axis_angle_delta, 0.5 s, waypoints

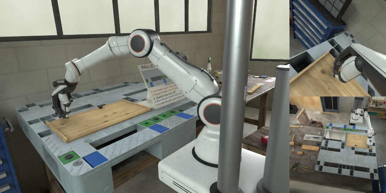R 821 281 1026, 0 0 -100, 96 28 0, 22, tips 21 44 176, 33 87 178, 9 87 178, -14 57 89, -30 56 80. Base. Camera -250 589 1396, 73 -62 -28, -66 -75 -6

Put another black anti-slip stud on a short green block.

position: -8.1 -6.6 2.7; rotation: -0.02 0.02 1.00 6.7; gripper: 0.7; thumb: 0.1 1.1 -0.3; index: -0.1 -0.6 -0.2; middle: 0.0 -0.6 -0.2; ring: 0.0 0.1 -0.7; little: 0.0 0.2 -0.6
base: 0.0 0.0 0.0
